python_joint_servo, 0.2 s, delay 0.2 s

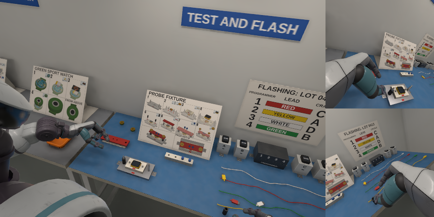R joints -15 47 36 120 74 -35 46, 532 -508 108, 45 66 -60, 83 -56 1, 15, tips 22 33 153, 23 83 155, 8 54 92. L joints 12 56 -7 137 45 -39 73, 533 170 129, 14 -78 -61, -99 -17 0, 14, tips 22 -34 153, 23 -83 155, 9 -54 93. Torso joints 460. Camera 50 -398 858, 72 37 -59, 49 -87 4
right.servo_j([-0.270, 0.823, 0.626, 2.091, 1.286, -0.609, 0.797])
right.gripper.move(0.015)
right.move_thumb(0.022, 0.033, 0.153)
right.move_index(0.023, 0.083, 0.155)
right.move_middle(0.008, 0.054, 0.092)
left.servo_j([0.213, 0.982, -0.127, 2.390, 0.785, -0.685, 1.274])
left.gripper.move(0.014)
left.move_thumb(0.022, -0.034, 0.153)
left.move_index(0.023, -0.083, 0.155)
left.move_middle(0.009, -0.054, 0.093)
torso.move(0.460)

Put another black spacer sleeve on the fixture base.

right.servo_j([-0.167, 0.795, 0.453, 2.045, 1.158, -0.560, 0.837])
right.gripper.move(0.017)
right.move_thumb(0.021, 0.033, 0.153)
right.move_index(0.023, 0.085, 0.155)
right.move_middle(0.008, 0.054, 0.093)
left.servo_j([0.212, 0.982, -0.126, 2.390, 0.786, -0.684, 1.274])
left.move_middle(0.009, -0.054, 0.092)
